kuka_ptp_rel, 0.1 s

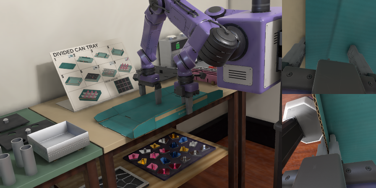R joints 98 -7 69 101 -62 -79 41, 295 123 816, -2 0 -100, 100 -7 -2, 7. L joints 127 -7 16 89 -3 -45 -55, 524 104 816, 0 0 -100, -100 7 0, 94. Torso joints 706. Base. Camera -491 1124 1335, 69 -65 -32, -71 -70 -9

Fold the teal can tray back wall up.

R: PTP_REL {A1 0.01, A2 0.04, A3 -0.01, A4 0.07, A5 -0.04, A6 0.03, A7 0.02}
R: GRIP(3.8)
L: PTP_REL {A1 2.39, A2 -1.79, A3 -0.61, A4 3.84, A5 -1.67, A6 5.70, A7 0.23}
